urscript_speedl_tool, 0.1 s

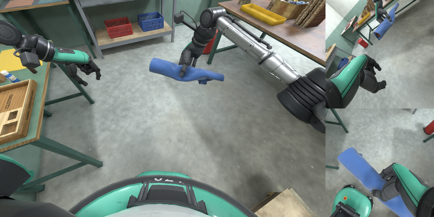R 80 372 436, -26 82 -51, -7 51 86, 23, tips 19 19 125, 21 61 127, 4 53 126, -12 53 121, -28 51 110. L -277 333 352, 0 100 -1, -76 0 -65, 20, tips 15 -22 124, 16 -72 125, 6 -43 74, -10 -41 66, -21 -39 60. Base. Head 4 52. Camera 526, 0 83 55, 100 1 0

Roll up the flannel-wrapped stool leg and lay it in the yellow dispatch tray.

speedl(in_tool([0.000, 0.000, 0.000, 0.00, 0.00, 0.00]), a=5) # right
rq_move(234) # right
set_thumb([0.000, 0.000, 0.000]) # right
set_index([0.000, 0.000, 0.000]) # right
set_middle([0.000, 0.000, 0.000]) # right
set_ring([0.000, 0.000, 0.000]) # right
set_little([0.000, 0.000, 0.000]) # right
speedl(in_tool([0.000, 0.000, 0.000, 0.00, 0.00, 0.00]), a=5) # left
rq_move(201) # left
set_thumb([0.000, 0.000, 0.000]) # left
set_index([0.000, 0.000, 0.000]) # left
set_middle([0.000, 0.000, 0.000]) # left
set_ring([0.000, 0.000, 0.000]) # left
set_little([0.000, 0.000, 0.000]) # left
set_base([0.030, 0.005, -0.01])
set_head([0.00, 0.00])
